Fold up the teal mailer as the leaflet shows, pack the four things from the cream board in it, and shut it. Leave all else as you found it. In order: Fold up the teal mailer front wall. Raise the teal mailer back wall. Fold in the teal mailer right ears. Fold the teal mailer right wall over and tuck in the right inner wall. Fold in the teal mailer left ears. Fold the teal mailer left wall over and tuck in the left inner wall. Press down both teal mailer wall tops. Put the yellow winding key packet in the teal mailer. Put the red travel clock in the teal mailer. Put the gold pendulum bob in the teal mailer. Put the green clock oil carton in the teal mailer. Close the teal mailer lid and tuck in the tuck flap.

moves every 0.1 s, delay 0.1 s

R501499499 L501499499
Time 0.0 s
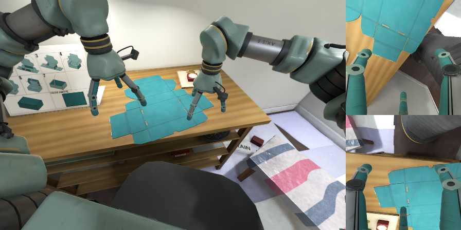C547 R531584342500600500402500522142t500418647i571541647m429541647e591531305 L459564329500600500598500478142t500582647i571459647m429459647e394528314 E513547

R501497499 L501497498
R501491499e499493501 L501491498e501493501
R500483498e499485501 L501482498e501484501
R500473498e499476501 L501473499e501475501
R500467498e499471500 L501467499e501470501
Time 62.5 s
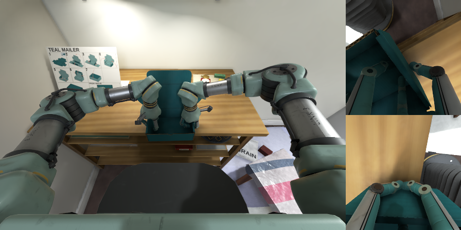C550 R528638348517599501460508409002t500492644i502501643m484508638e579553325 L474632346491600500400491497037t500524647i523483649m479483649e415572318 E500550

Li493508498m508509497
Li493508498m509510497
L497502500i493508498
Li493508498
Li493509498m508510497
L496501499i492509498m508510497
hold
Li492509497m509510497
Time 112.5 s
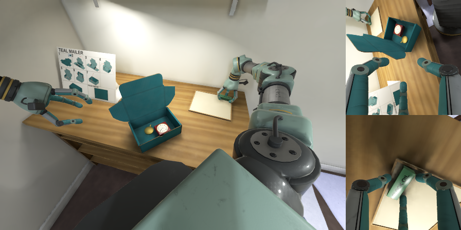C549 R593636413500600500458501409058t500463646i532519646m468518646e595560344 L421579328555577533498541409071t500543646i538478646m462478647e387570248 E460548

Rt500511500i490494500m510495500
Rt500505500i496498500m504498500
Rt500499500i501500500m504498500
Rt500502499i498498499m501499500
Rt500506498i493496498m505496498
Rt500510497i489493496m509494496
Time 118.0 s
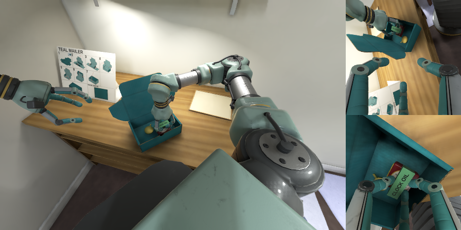C549 R491626345500600500552500415031t500470647i515513644m484513644e562558358 L421578328555577533498541409071t500543646i538478646m462478647e387569248 E460548

R515451509493517502500t500486500i518508502m482508502
R521453513490525503500t500489500i517507502m483507502
R528460517486533503500t500494499i512505501
R532466521483539504500m494502500
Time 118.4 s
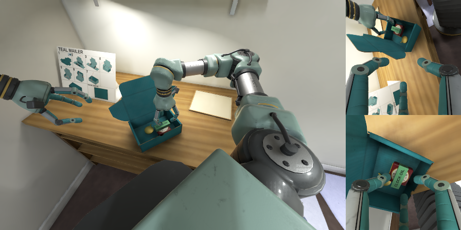C549 R494612347498600494538495408060t500458647i531519646m469519646e569552357 L421578328555577533498541409071t500543646i538478646m462478647e387569248 E460548

R534469522482543504500i503501500m497501500
R535471523482544504500
R536471522482544504500
R536471522482544505500
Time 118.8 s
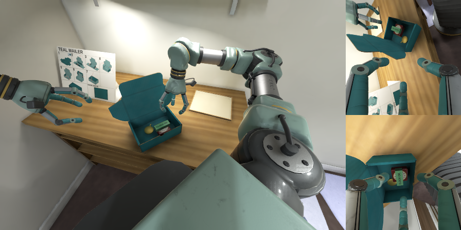C549 R504601354487597478493477403069t500457646i536521646m464521646e583551351 L421578328555577533498541409071t500543646i538478646m462478647e387569248 E460548

R536471522482544505500
R535472522482544504500
R530473523480543503500
R524475525478542502500 L502499501
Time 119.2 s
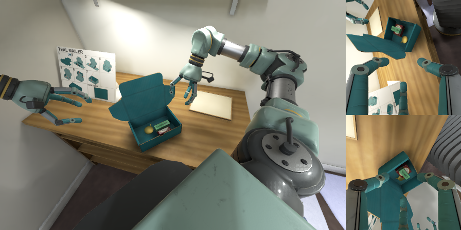C549 R515591361468590470449457425069t500457646i537521646m463522646e596551343 L421578328555577533498541409071t500543646i538478646m462478647e387569248 E460548

R512477528475539501500 L505497507500498498500
R502480532472536499500e480497514 L509494515500496495500e505499506
R491483535468534498500 L512491520500495492500e513502517
R484485537466532498500 L513490523499495491500e515501518
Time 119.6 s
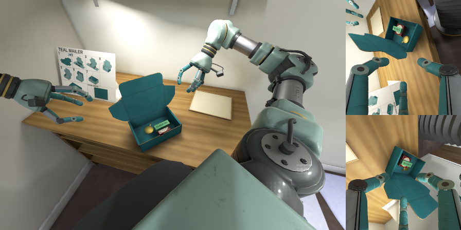C549 R519583370452580465425442470069t500457646i537521646m463522646e599550342 L422577330556575534500541409071t500543646i538478646m462478647e387569250 E460548

R480485537465532498500 L514489523499495491500e517501520
R479486537464531498500 L513490522499495491500
R478486536464532498500 L513491522500495491500
R479486534466530498500 L513491521500495491500
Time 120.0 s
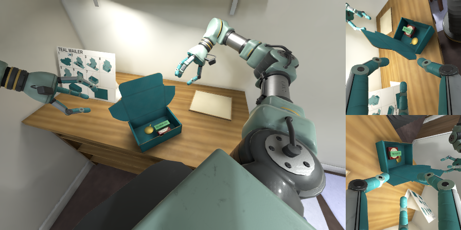C549 R513577382439566456421443523069t500457646i537521646m463522646e588550348 L426574337562570537510540409071t500543646i538478646m462478647e392570255 E460548

R486490524476521499500 L510493515500496494500
hold
R499499503496504500500
hold
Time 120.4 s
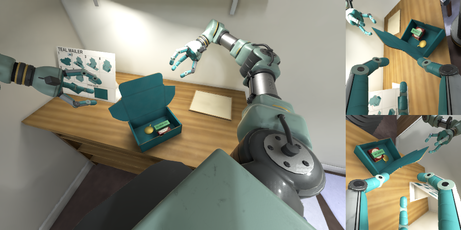C549 R507573391428553455431457559069t500457646i537521646m463522646e579550352 L428572343565564540517538409071t500543646i538478646m462478647e396570259 E460548

hold
hold
hold
R494503494500501500500 L511506505504499494500
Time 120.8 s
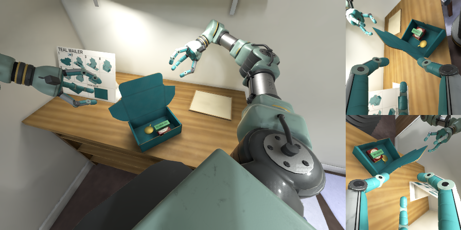C549 R506573392428553455432458560069t500457646i537521646m463522646e579551353 L428571343565564540518538409071t500543646i538478646m462478647e396570260 E460548

R487505489500502502500 L521512510509499487500
R480510484497502507500 L529518513512499482500
R477515482494502514500 L530519515513499481500
R475518482492501519500 L530519515514499481500
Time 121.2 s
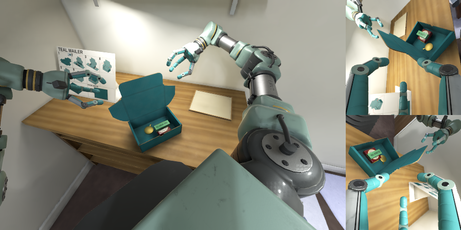C549 R502575389426551456434457561069t500457646i537521646m463522646e581552352 L433574346571554545523543413071t500543646i538478646m462478647e399579260 E460548

R476519482492501521500 L529519515515500483500
R478517484497499522500 L527518514518502487500
R480515486503498521500 L523515513520503493500
R485511489510497519500 L519510508521503500500
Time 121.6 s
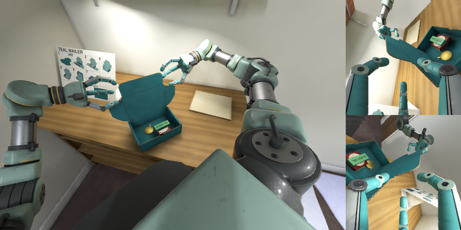C549 R494580383417530453444448565069t500457646i537521646m463522646e583561350 L442580352580530552532552421071t500543646i538478646m462478647e409595260 E460548

R491506491514496516500 L514506504521503505500
R498502492518496514500 L510502499520503510500
R501500493520497512500 L508500497520503512500
R503499493521497512500 L507498495520503513500
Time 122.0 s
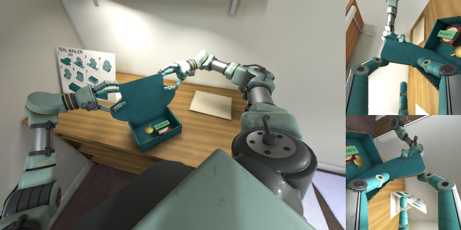C549 R489582380414520453454430555069t500457646i537521646m463522646e583566349 L447582354581519555527570434071t500543646i538478646m462478647e414601259 E460548

R504500494521498511500 L507499495520503514500
R504500494521498511500 L507500494519503514500
R504502494522499511500i501499500 L507501494519502514500i501503501e501506495
R504503493522499511500 L508503494519501515500
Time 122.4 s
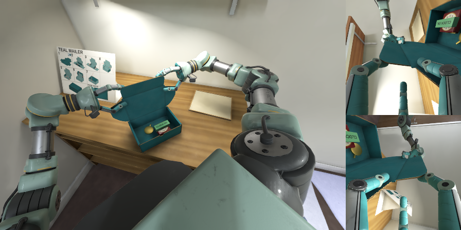C549 R490582378413519455463414535069t500457646i536523646m463522646e586566348 L448582353580519556514586451071t500543646i536476646m462478647e414603258 E460548

R505505492522500510500t500500501 L508504494520500515500i502505501
R505507492522500510500i502498500 L508506493520499515500
R505509492522501511500 L507509492520499515500i502505500
R506513492522501511500i502498500 L507513492520499514500i502505500
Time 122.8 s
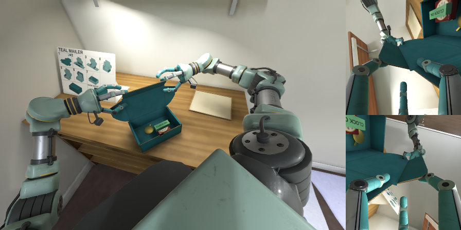C549 R491583376411519459474404512069t500458647i536523646m463522646e591566346 L450582351578519560499596472070t500542646i537477647m462478647e414606255 E460548

R506518493519501511500i502497500 L506517493518499512500
R506522496514501508500t500498500 L504522494513499508500i502506500
R506525498508500505500t500497500 L501524496508500505500i501506499
R505519500504500503500 L501519497
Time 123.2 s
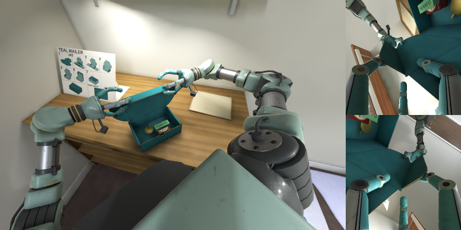C549 R492587374408517464486401491069t500458647i538522646m463522646e595567343 L451587349575516564486599492071t500542646i538477647m462478647e416612250 E460548

Lt500501501
Ri500497500 Li499506499
Ri499496500
L500501500t500501500
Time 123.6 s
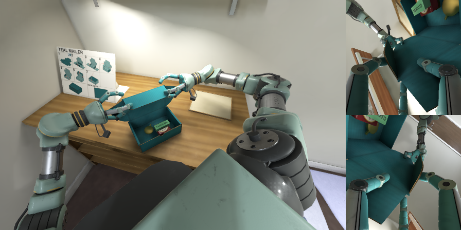C549 R493592374408515464488401488070t500458647i539522647m463522646e595569342 L451591348575515565484599495071t500543647i538478647m462478647e417615248 E460548

Li499505499
Rt500497500i499497500
Ri498497500
R502501500 Li498505500
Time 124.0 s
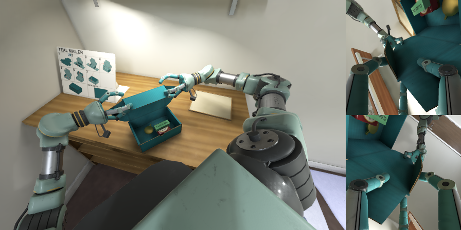C549 R493592374408515464488401488070t500457647i538521647m463522646e595569342 L451591348575515565484599495071t500543647i538479646m462478647e417615248 E460548

R503501500501501495500t500489500i506502500m492504500 L500501499496499504500t500510499i506500500m493496500
R504500502502502485500t500484500i512505500m489506501 L498500498488497509500t500516499i511497500m490494500
R506499503504503476500t500484499i513506499 L496498498481497515500t500516499i512496500
R506497504506503470500t500489499i511504499m495503500 L494497498476497519500t500511499i511497500
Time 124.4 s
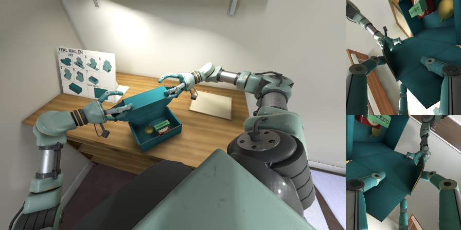C549 R493592374409524465479403487089t500445647i545525647m456526647e596568342 L451592348573524564479597488088t500554646i544476647m455474647e415613248 E460548

R507496505507503468500i506503499 L494496498474497522500t500506499i507498499
R507495505508503466500t500503501 L494495498474497524500t500502500
R507494506510503466500t500507501 L494494497474496526500t500493501i495502500m504502500
R507493505511504465500i499499501 L494492497475495527500t500488501i488506501m508505500
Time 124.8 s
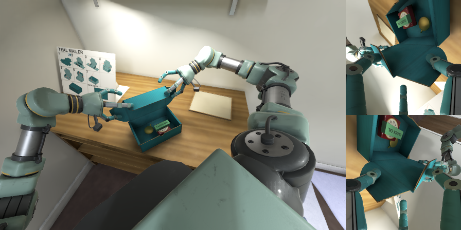C549 R495592375424558471446418481101t500440646i553530646m453527647e595560344 L448592347561558554458582461103t500562646i554470646m452473647e404596254 E460548

R507491505513505465500t500504500i497498501 L495491497476495528500
R505489503515505466500i496497501 L498489499477496529500t500494500
R502488503518502468500i496498500 L500488500480499530500t500503500i499503500m494496500
R499487501520498471500i497499500 L502487502484503531500
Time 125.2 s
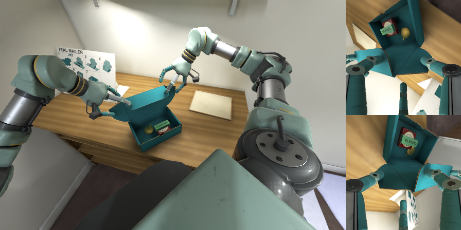C549 R498590377451586485418449474096t500445647i550528647m453527647e589555348 L446589345536586536439551439085t500551647i547471647m460477647e401572264 E460548

R496487501521492474500 L504488504487508531500
R493488500520486476500i498499500 L507488507488515529500i500503500
R490491499516480480500i497499500 L509490509490520525500
R487494499512475485500 L509493512493525519500i498504501
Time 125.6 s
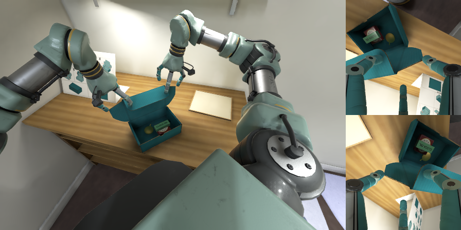C549 R496586378479598503411483458095t500445647i549528647m453527647e578547353 L446586347507598519421517441095t500555647i549471646m453473647e410549274 E460548

R486498499506471490500 L510498513495529511500
R486502499500467494500 L510501513495533502500
R487505499492468499500i498498500 L509505511495532493500i498503500
R490508499484473504500 L507508509496527485500
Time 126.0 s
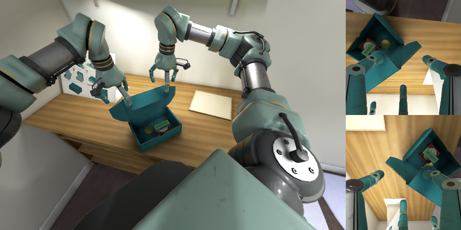C549 R492585377490599504429496430094t500445647i547528647m453527647e568541356 L448585351501599511405505470094t500555647i548473647m453472647e421539280 E460548

R494508500483482506500i499498500 L505508506497518483500
L504506503499510488500
R500503500495496503500 L503503500
Li498500500
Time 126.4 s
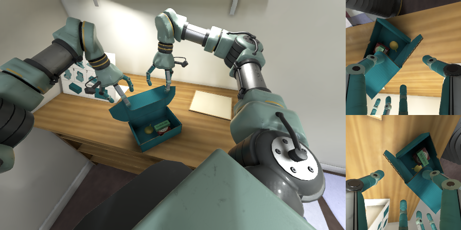C549 R489587376486598485445480419093t500445647i547527646m453527647e564542357 L450587353519598505403520489094t500555647i548474647m453472647e425541281 E460548

Ri500499500
hold
hold
R504505501491503503500t500504500i496497500m503498500 L501506497498496491500t500496500i495502500m503502500
